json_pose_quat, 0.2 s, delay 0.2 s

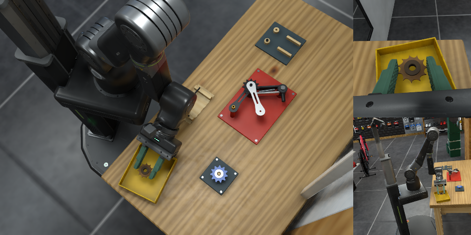R 250 -282 54, -27 -79 -56, -95 32 0, 42. Camera 494 -456 1109, -18 31 -94, 96 28 -9
{"arm": {"position": [0.250, -0.282, 0.054], "rotation": [0.382, 0.516, -0.716, 0.273], "gripper": 0.042}}

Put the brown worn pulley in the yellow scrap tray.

{"arm": {"position": [0.249, -0.282, 0.048], "rotation": [0.382, 0.517, -0.716, 0.273], "gripper": 0.036}}
